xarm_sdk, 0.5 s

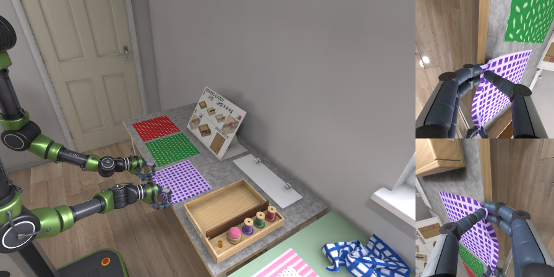R 496 -107 13, 62 -1 -79, -79 1 -62, 0, tips 0 -6 142, 12 8 145, -12 9 145. L 496 96 13, 62 0 -79, 79 -1 62, 0, tips 0 7 141, 12 -7 144, -12 -8 144. Base. Camera 275 -824 837, 42 72 -56, 86 -51 0
right.set_servo_cartesian([496.2, -107.2, 13.4, -141.8, -0.1, -90.4])
right.set_gripper_position(0)
right.move_thumb(0.0, -6.3, 142.3)
right.move_index(11.5, 7.8, 144.7)
right.move_middle(-11.5, 8.9, 144.5)
left.set_servo_cartesian([496.3, 95.7, 12.8, 141.9, -0.1, 89.5])
left.set_gripper_position(0)
left.move_thumb(0.0, 6.7, 141.5)
left.move_index(11.5, -7.2, 143.8)
left.move_middle(-11.5, -7.5, 144.0)
base.move(0.0, 0.0, 0.0)

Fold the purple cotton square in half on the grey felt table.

right.set_servo_cartesian([496.7, -107.1, 13.3, -141.8, -0.1, -90.4])
right.set_gripper_position(43)
right.move_thumb(0.0, -9.9, 145.1)
right.move_index(11.5, 10.3, 146.4)
right.move_middle(-11.5, 11.1, 146.3)
left.set_servo_cartesian([496.1, 95.8, 12.6, 141.9, -0.1, 89.5])
left.set_gripper_position(33)
left.move_thumb(0.0, 12.0, 146.2)
left.move_index(11.5, -10.4, 146.7)
left.move_middle(-11.5, -10.9, 147.0)
base.move(-0.1, 0.0, 0.0)
